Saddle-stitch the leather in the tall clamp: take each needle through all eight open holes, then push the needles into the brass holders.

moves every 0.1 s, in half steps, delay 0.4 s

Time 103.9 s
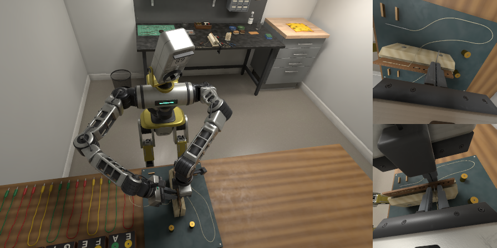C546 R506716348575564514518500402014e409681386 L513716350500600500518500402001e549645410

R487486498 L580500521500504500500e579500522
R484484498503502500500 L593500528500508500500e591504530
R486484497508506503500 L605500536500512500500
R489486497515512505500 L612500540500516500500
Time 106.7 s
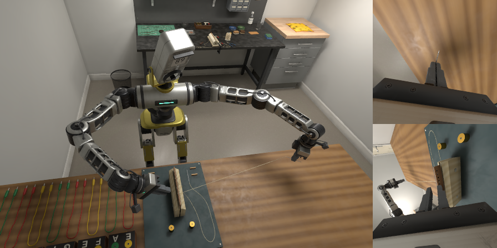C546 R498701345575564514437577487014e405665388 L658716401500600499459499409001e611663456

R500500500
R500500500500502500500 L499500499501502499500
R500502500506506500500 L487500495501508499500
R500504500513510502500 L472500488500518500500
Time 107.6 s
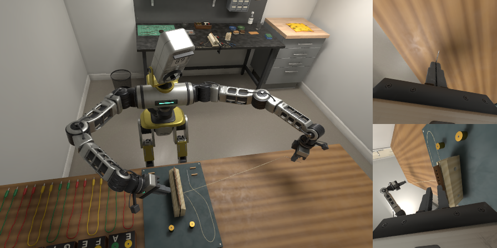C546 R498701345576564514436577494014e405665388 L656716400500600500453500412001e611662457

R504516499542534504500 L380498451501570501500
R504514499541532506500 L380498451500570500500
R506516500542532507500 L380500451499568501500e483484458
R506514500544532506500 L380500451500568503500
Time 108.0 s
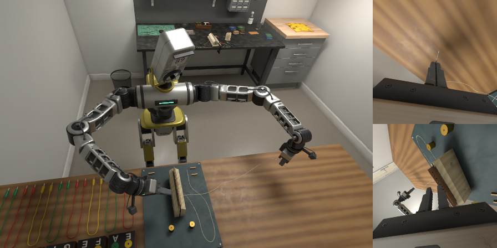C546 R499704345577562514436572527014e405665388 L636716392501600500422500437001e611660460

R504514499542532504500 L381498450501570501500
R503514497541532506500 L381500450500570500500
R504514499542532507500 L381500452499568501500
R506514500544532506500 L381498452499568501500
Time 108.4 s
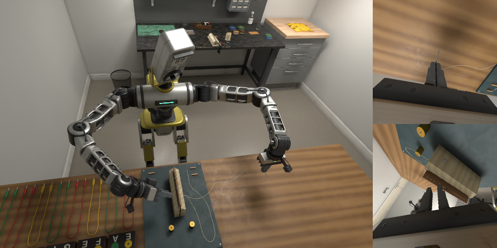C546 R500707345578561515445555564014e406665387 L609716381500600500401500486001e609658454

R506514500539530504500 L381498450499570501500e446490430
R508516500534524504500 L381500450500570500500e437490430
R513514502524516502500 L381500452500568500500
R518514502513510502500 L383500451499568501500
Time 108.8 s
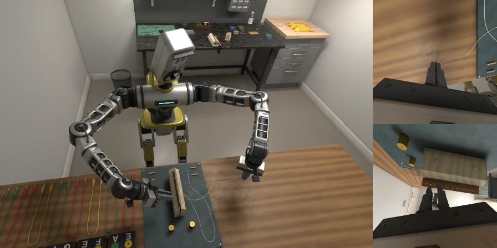C546 R501710345579559515463527589014e407665387 L583715371500600500408500538001e602655440

R520512503 L384500453499566501500
R517508503 L392500458500556500500
R510504502500500500500 L406500467500540500500
R506502500 L423502476499522501500
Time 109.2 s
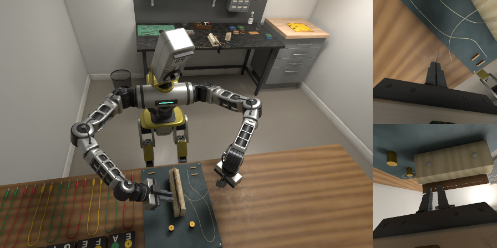C546 R503714345581557515481501598014e410665386 L553715359500600500446500584001e583655421

L440502485499508501500
R501500501 L455502490
L470502495
L487502498
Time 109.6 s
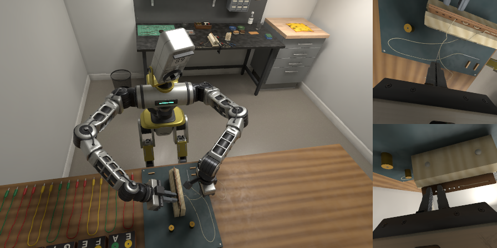C546 R506716345581557515482500598014e411666385 L533715351500600501478499598001e570656413

hold
hold
L500500500
hold
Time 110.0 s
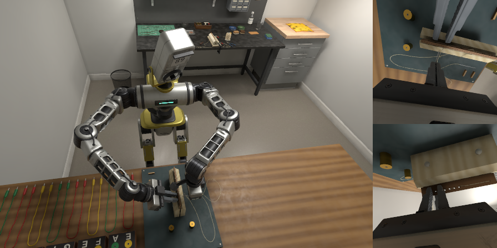C546 R507716345581557515482500598014e412666385 L522716349499600500482500598001e561658409

hold
L499500499
L496500498
L492500497
L490500498
L490500498
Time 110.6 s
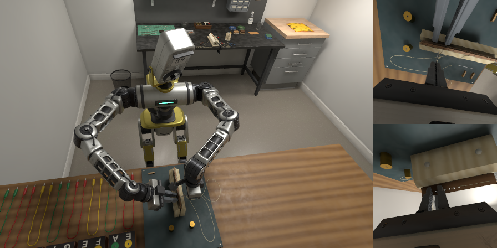C546 R507716345581557515482500598014e412666385 L521716348499600500482500598001e561658409

L490500498
L490500498
L490500498
L490500498
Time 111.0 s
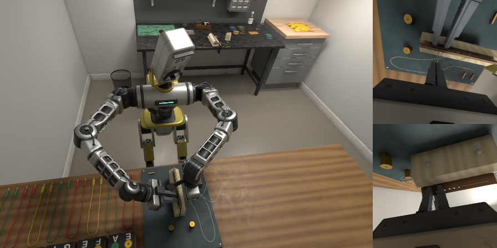C546 R507716345581557515482500598014e412666385 L520716348499600500482500598001e560658409

L489500500
L489498497
L489498497
L490500498
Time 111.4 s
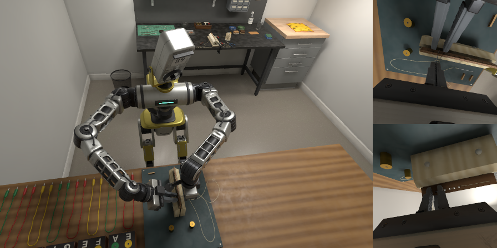C546 R507716345581557515482500598014e412666385 L518716348499600500482500598001e558658408

L490500498
L490500498
L492500500
L496500498
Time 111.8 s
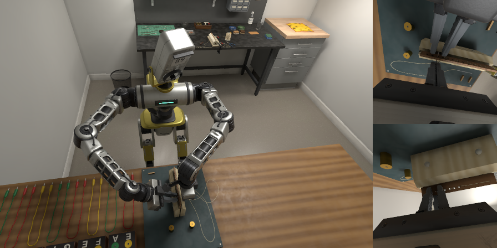C546 R507716345581557515482500598014e412666385 L515716347499600500482500598001e555658408

L499500499
hold
hold
R500500500500500500486
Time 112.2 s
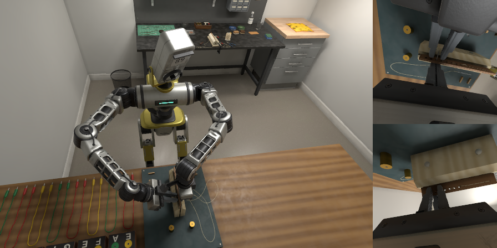C546 R507716345581557515482500598014e412666385 L513716347499600500482500598001e553659407

hold
hold
hold
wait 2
L500500500500500500510
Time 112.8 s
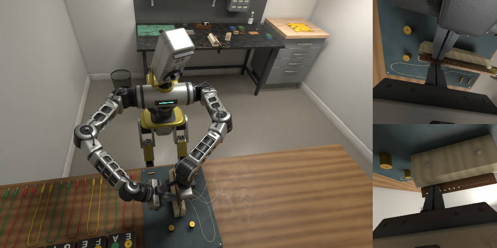C546 R507716345581557515482500598001e412666385 L513716347499600500482500598001e553659407

hold
hold
hold
hold
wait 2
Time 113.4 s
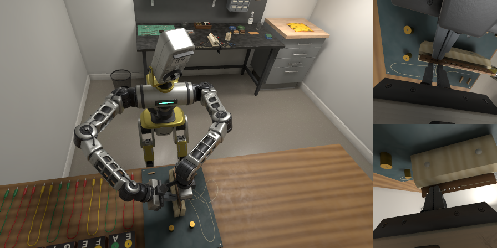C546 R507716345581557515482500598001e412666385 L513716347499600500482500598010e553659407

R497500500 L500500500498500504500
R493500498 L500500500497500511500
R490500498 L500500500497500520500
R490500498 L500500500495500530500
R490500498 L500502500493500539500e566516518
R489500497 L500502500493500545500
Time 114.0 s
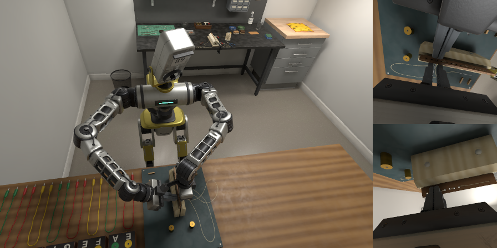C546 R506716345581557515482500598001e412666385 L513716347497600499482500598010e554659407

R489500497 L500500500491500549500
R489500497 L500500500491500549500
R489500500 L500500500490500548500
R487500498 L497500500490500545500
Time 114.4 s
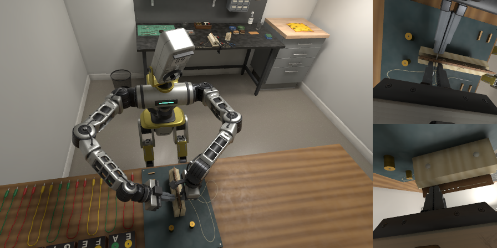C546 R504716345581557515482500598001e410666386 L513716347472596495481500598010e565661410

R489500497 L497500500492500538500
R489500497 L499500499495500530500
R490500498 L500500500497500520500
R494500500 L500500500500500511500
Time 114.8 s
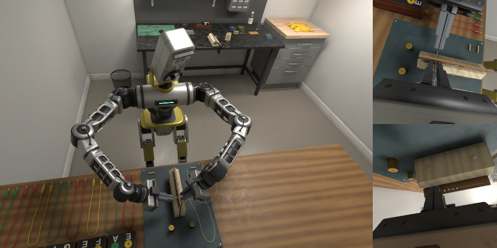C546 R501716345581557515482500598001e408666386 L513716347440579489481500598010e580671416

hold
hold
L500500500500500500489
hold
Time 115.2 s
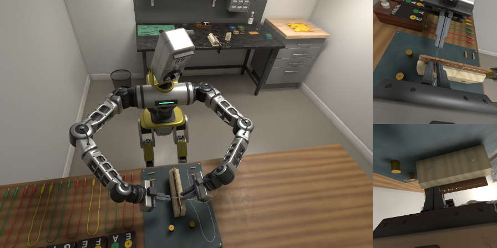C546 R499716344581557515482500598001e407666387 L513716347425565486481500598010e585680419

hold
hold
hold
R500500500500500500510
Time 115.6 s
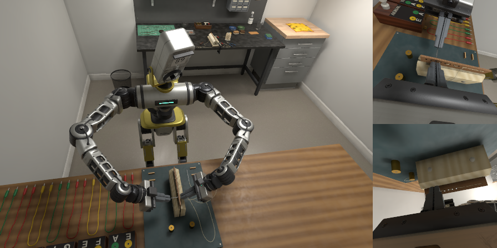C546 R499716344581557515482500598001e407666387 L513716347425564486481500598001e585680420

hold
hold
hold
hold
R500500500500500503500
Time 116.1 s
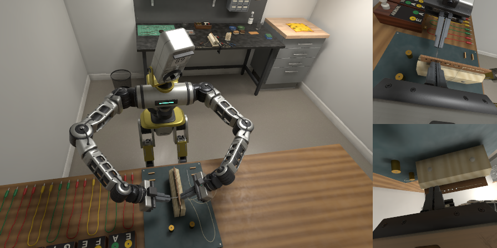C546 R499716344581557515482500598011e407666387 L513716347425564486481500598001e585680420

R501500499498500507500
R506500500497500517500
R507500502495500530500
R508500503493500539500
R511502503491500546500
R513502502490500551500
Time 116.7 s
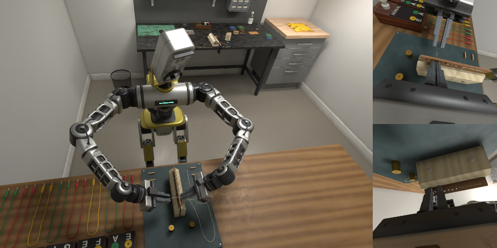C546 R499716344579559515482500598011e408665387 L513716347425564486481500598001e585680420

R513500502490500553500
R513500502490500553500e590468508
R513500502488500552500e585488508
R513500502490500545500e582498508
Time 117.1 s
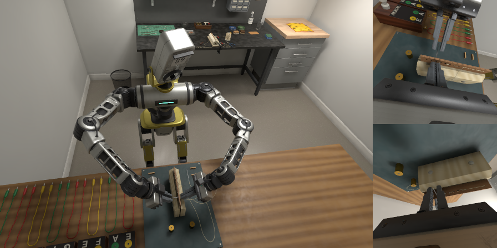C546 R501716344560580511482500598011e418653386 L513716347425564486481500598001e585680420

R511498503492500538500e571506508
R507500502496500528500
R504502502498500518500
hold
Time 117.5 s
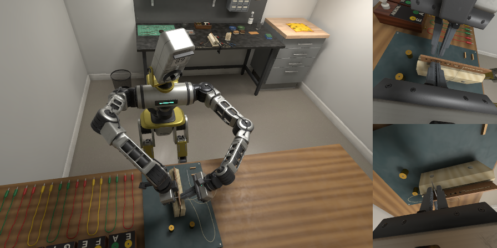C546 R504716345523597504482500598011e437646388 L513716347425564486481500598001e585680420

hold
hold
hold
R501498499500500500489
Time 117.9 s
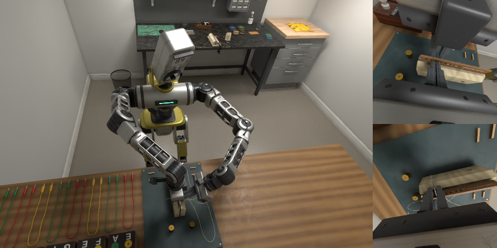C546 R506716345501600501482500598011e450647390 L513716347425564486481500598001e585680420

hold
R501500501
hold
hold
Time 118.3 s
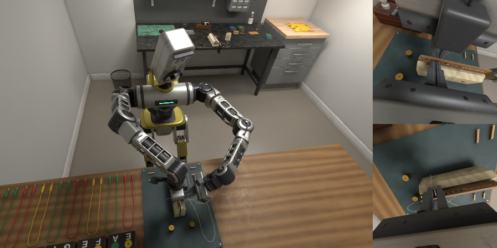C546 R506716345500600500482500598011e450647390 L513716347425564486481500598001e585680420

L500500500500500500513
hold
R500500500
hold
hold
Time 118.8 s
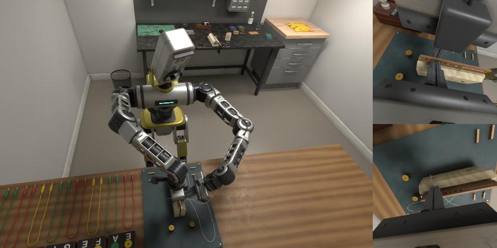C546 R506716345500600500482500598001e450647390 L513716347425564486481500598001e585680420

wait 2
R492500497
R480500497
R463500493e461500490
R447500490e445500488 L503496500
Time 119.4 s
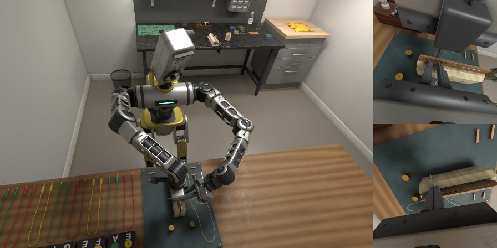C546 R506716345500600500482500598001e450647390 L513716347425564486481500598014e585680420

R428502488500498500500 L510490502
R414500490500494500500 L514484503
R398500494500490500500 L514482503504496502500
R387500496500486500500e399496507 L513484502510490502500
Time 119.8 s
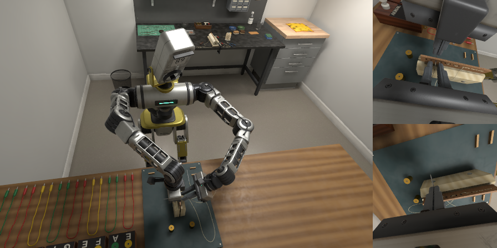C546 R500716344500600500482500598001e443647388 L513716347425564486481500598014e585680420

R380500498501484501500e394506512 L510486502520484503500
R378498496501484501500 L507490502527478505500
R380498498500484500500 L507490499531474507500
R378500499500484500500e404522530 L504490499532472505500
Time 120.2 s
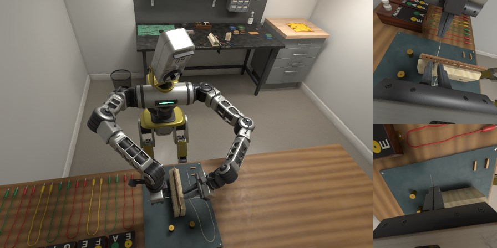C546 R483716342501600500478500597001e429644388 L515713347425564486480498598014e587679421

R377500498500484500500e410528533 L504490499532472505500
R377500498501484501500 L504488499534472507500
R380500498500482503500 L507488499534472507500
R380500498499482501500e435528539 L506490500534472507500
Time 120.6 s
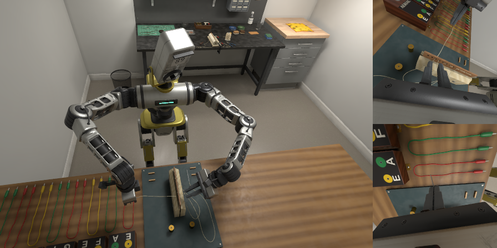C546 R456716342501600500466500594001e406646392 L517710347424564486466479592014e587677421

R378500499500484500500e441532539 L506490500534470507500
R377500498501484501500 L504490499532470505500
R378500496501484501500 L504488499532472505500
R380500498500484500500 L506488500534472507500
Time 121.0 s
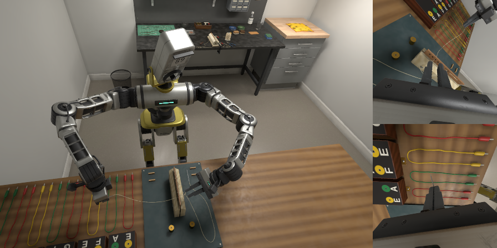C546 R429716342500600500454500589001e388651400 L518708347425564486449456574014e588674421

R378500499499484501500 L506490500534472507500e500482500
R378500496499484501500 L504490499534472507500e500482503
R381500496500484500500 L504488499532472505500e500482503
R385502498501484501500 L506490500532472505500
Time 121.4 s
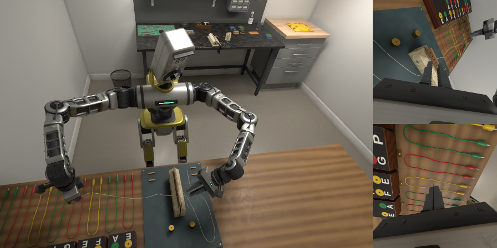C546 R402716341500600500443500582001e377657409 L519705347425564486438438547014e588671422

R402500498500486503500 L504488499528476507500
R425500499499492501500 L504494499524480505500
R449498498499496501500 L503496500517486503500
R466498499 L501496501510492502500
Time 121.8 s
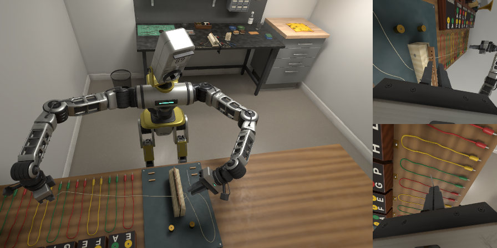C546 R375716341501600500434501575001e373660413 L521703347425565486434426515014e588668422

R482500498 L500498500506496500500
R493502498
L500500500
hold
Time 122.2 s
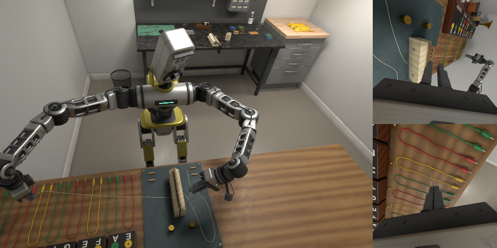C546 R357716341500600500429500570001e374662411 L521701347425564486436423491014e588666422

hold
hold
R508500500500494500500 L499502499504496502500
R524500499500486500500 L499504499508490503500
R548498499500472500500 L499508499518484505500
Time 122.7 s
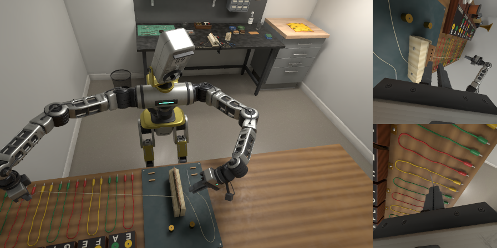C546 R355716341500600500429500570001e374662411 L522701347425565486437424488014e588665422

R571498499500460500500 L499510499528478507500
R595500499500448500500 L496512498534472510500
R613500498500438500500e504486499 L496514498538468511500
R625498498501432499500 L497516497541466511500
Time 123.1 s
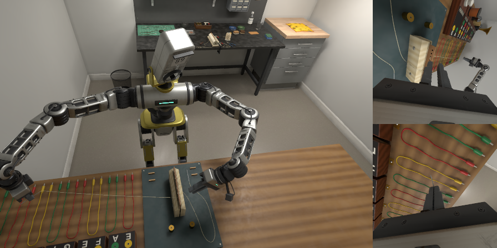C546 R359716341500600500424500564001e374662411 L521701347425564485439423481014e588665422

R627498498501430499500 L497514497541466511500
R626500500500430500500 L494514497541466511500
R625500498500430500500 L494514497541468511500
R626500497501430499500 L496516498542468510500
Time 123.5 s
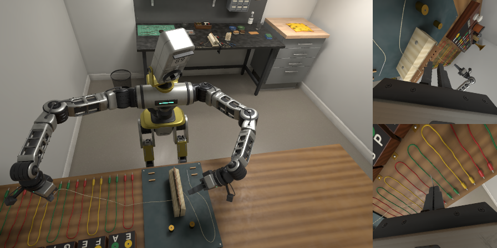C546 R381716340500600500404500527001e373660413 L521704346423562486452429449014e588666422

R627500498501430499500e549484459 L497516497542468510500
R626500500500430500500e556482458 L497514497541468511500
R625498498500430500500e562488458 L496512498541468511500
R626500497500432500500e569494457 L496514498542470510500
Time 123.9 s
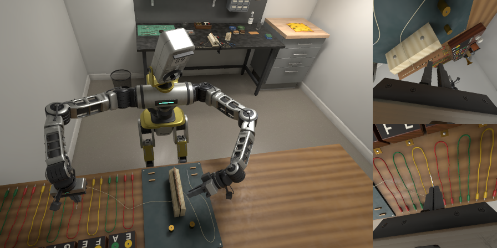C546 R409715340499600500404499473001e379658407 L520707346422560485474447419014e587666421

R626500497501432499500e576496459 L494514497541470511500
R625498498501430499500e582498462 L493514496534474510500
R625498498499430499500e587502465 L489514497525482506500
R625500498499430499500e594504469 L483514497514490503500
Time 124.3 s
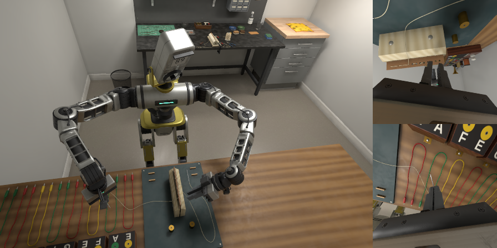C546 R437715339499600500431499427001e391654397 L519711345420559485500475403014e586666421

R623500500500432500500 L480512497506496500500
R615500502500444500500 L483508497
R602500503500458500500 L486506497500500500500
R580502507500476500500 L492504500
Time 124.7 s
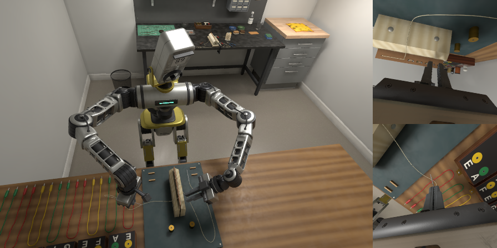C546 R465715339499600500478500402001e410654388 L517714344419557485517499401014e585667419

R563504509499490499500
R545502507499498499500
R531500504
R516502502
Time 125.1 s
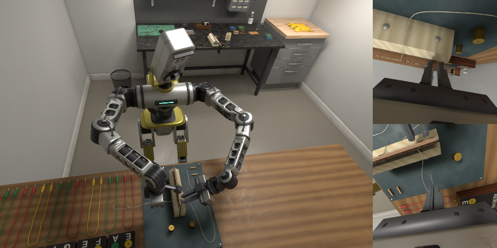C546 R489715339499600500517500401001e431656384 L513716344420558485518500402014e582667418

R504502502
R500500500
hold
hold
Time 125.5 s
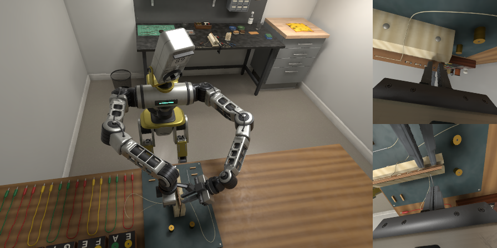C546 R498716341499600500519500402001e441658385 L513716344420558485518500402014e582667418

hold
hold
hold
hold
